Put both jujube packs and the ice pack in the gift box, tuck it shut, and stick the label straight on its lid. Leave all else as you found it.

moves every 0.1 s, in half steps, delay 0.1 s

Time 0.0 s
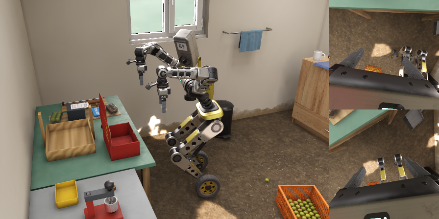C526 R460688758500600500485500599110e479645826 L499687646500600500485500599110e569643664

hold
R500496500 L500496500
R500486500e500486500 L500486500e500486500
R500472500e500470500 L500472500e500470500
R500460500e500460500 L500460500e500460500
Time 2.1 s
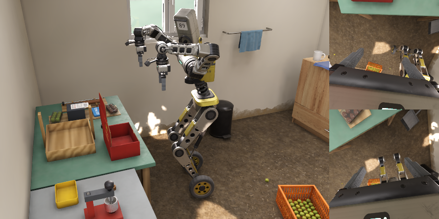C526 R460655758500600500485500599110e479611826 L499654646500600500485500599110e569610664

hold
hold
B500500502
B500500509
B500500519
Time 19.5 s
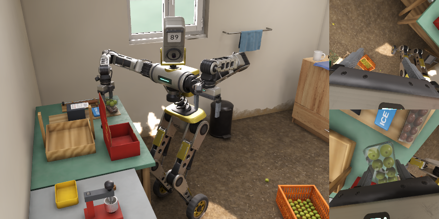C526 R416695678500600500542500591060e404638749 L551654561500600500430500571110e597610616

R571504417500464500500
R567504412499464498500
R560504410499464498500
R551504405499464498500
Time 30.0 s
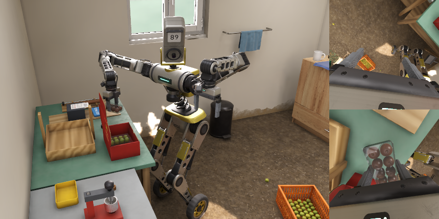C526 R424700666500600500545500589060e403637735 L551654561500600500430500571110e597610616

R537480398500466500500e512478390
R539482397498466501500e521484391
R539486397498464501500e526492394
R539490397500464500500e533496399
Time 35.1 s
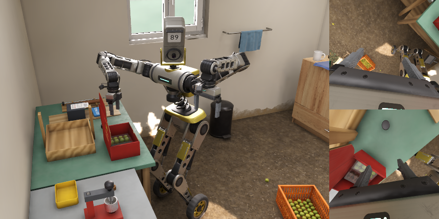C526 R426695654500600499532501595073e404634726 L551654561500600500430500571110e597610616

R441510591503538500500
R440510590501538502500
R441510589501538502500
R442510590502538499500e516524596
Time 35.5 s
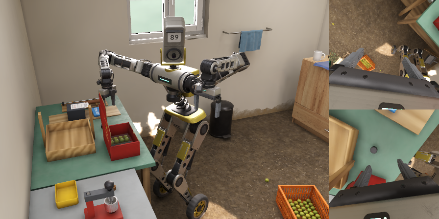C526 R414697673500600499557501582073e404639747 L551654561500600500430500571110e597610616

R441508591502536499500
R440508590500534500500
R438508591501534502500
R437506590501532502500
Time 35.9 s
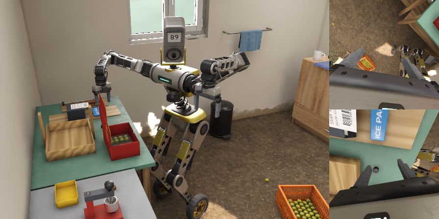C526 R401699692500600499577500564073e409646767 L551654561500600500430500571110e597610616

R438506588501532502500
R440506587500530500500
R448506575502526499500
R459504558503520500500
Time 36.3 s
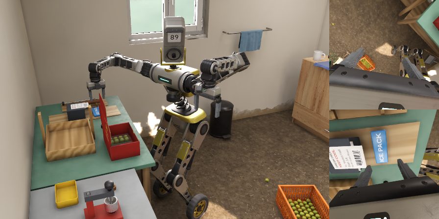C526 R388700711500600499590500545073e416653778 L551654561500600500430500571110e597610616

R476502531501510502500
hold
hold
hold
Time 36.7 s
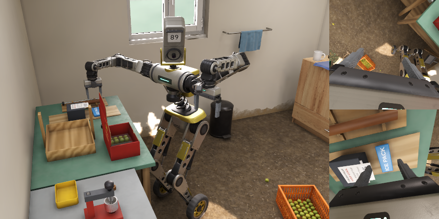C526 R383701717500600500592500539073e418655780 L551654561500600500430500571110e597610616

hold
R493512519
R484524537
R486534533
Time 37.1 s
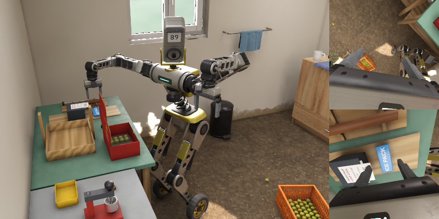C526 R382702719500600500592500539073e419656782 L551654561500600500430500571110e597610616

R492540515
R497548505
R498554501
R500556500
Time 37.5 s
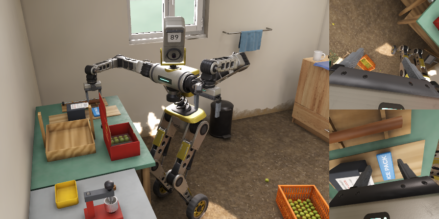C526 R381711723500600500592500539073e420657783 L551654561500600500430500571110e597610616

R500556500
R500554500
R500548500
R500530500
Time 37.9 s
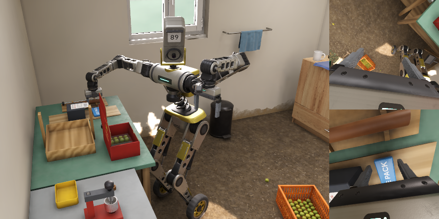C526 R381723723500600500592500539073e420658782 L551654561500600500430500571110e597610616

hold
hold
R500498500500500500494
hold
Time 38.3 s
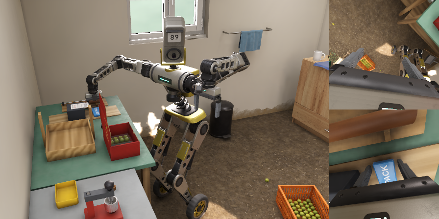C526 R381726723500600500592500539073e419658782 L551654561500600500430500571110e597610616

hold
R500500500500500500494
hold
R500500500500500500494
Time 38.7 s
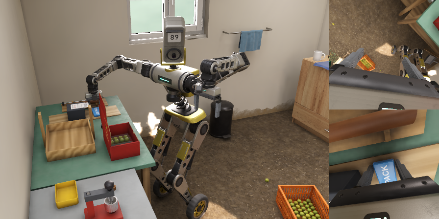C526 R381726723500600500592500539061e419658782 L551654561500600500430500571110e597610616

hold
R500500500500500500494
hold
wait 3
R500470500
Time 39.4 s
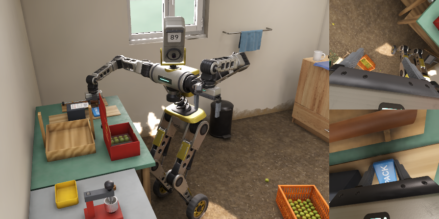C526 R381726723500600500592500539055e419658782 L551654561500600500430500571110e597610616

R500438500
R499412498
R500404497
R508416491
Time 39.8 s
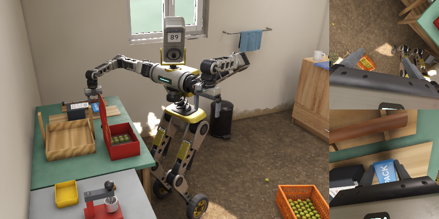C526 R381712723500600500592500539055e420657783 L551654561500600500430500571110e597610616

R516438479
R528464458
R541482437
R552492422e473472462
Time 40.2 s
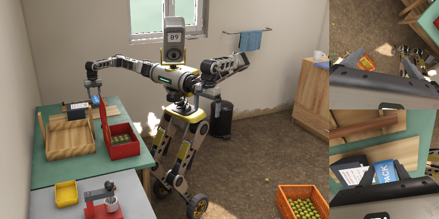C526 R385700716500600500592500539055e417654779 L551654561500600500430500571110e597610616

R559496414e470462455
R560496413
R560494413499502498500
R563492413
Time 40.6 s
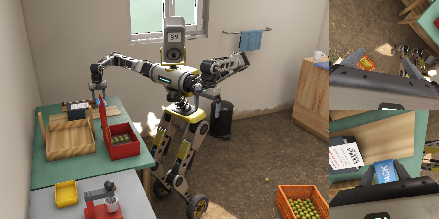C526 R398699698500600501592500539055e410646767 L551654561500600500430500571110e597610616

R563492413
R564492415e477460417
R563492416e482462413
R561490415e488464408
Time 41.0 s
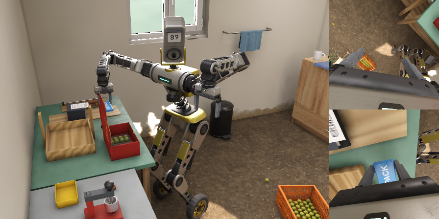C526 R411698680500600501593500538055e405638749 L551654561500600500430500571110e597610616

R559492411498502501500e493470401
R556496408e499476396
R552500407499502498500e506480395
R548502405
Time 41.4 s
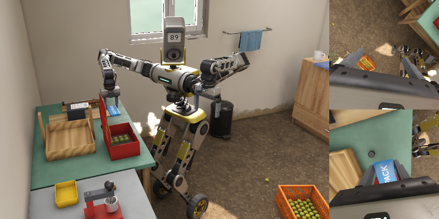C526 R424697661499600501593500537055e404633727 L551654561500600500430500571110e597610616

R542502404
R541504403498502501500
R538506403
R533504399
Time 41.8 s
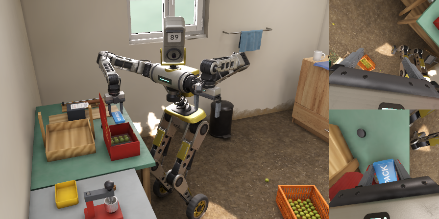C526 R433697640500600501593500536055e410632705 L551654561500600500430500571110e597610616

R524504401499502498500
R517502415
R513502434
R504500465
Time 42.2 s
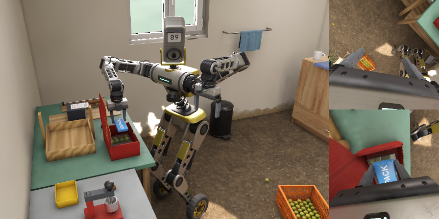C526 R439698621501600501594499535055e419635688 L551654561500600500430500571110e597610616

R498498488
R497498500
hold
R500504500
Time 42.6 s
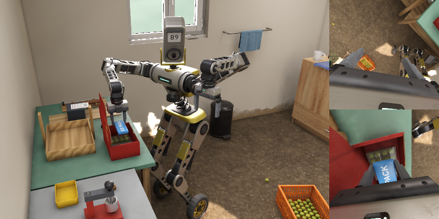C526 R439698618500600500594500535055e419636687 L551654561500600500430500571110e597610616

R498524501
R498546501e499512496
R497560500e498522494
R500562500
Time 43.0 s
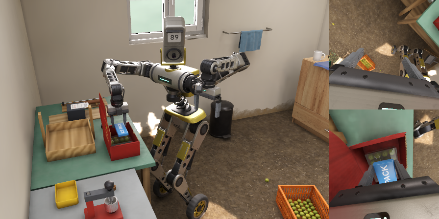C526 R439705618500600500594500535055e419639686 L551654561500600500430500571110e597610616

R500554500
R500542500
R500532500
R500524500498500501510
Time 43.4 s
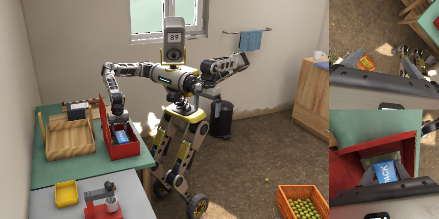C526 R439716618500600500594500535055e419644685 L551654561500600500430500571110e597610616

R500514500498500501509
hold
hold
hold
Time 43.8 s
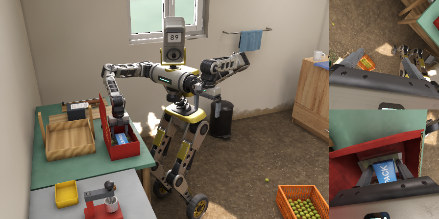C526 R439718618500600500594500535064e418645685 L551654561500600500430500571110e597610616

hold
R500468500 L503504500500500506500
R500436500500498500500 L504508502501502510496
R500416500500496500500 L507512502500504513500
R501418502501490502500 L505516503500504516495
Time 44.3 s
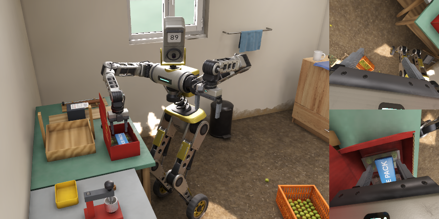C526 R439707618500600500593500536064e419639687 L552655561494600500431496572106e601613616

R501436504501482504500 L504518502501504517500
R504454507501476504500 L503520503501504517497
R504464507500470506500 L500522503501504517500
R503468510501464507500 L497526503501506520497
